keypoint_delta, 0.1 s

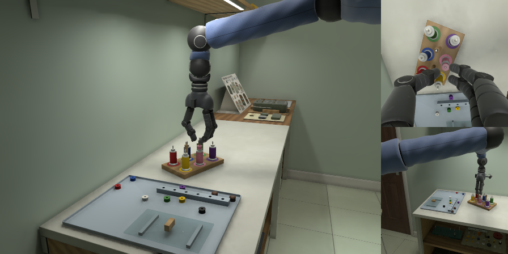R 28 316 1033, -2 100 1, 86 2 -52, 18, tips 0 -21 177, 15 20 178, -15 20 178. Base. Camera 450, 0 26 97, 100 1 0

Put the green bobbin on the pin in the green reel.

R488492475500501506504501496t500498500i500502500m500502500 B500500500
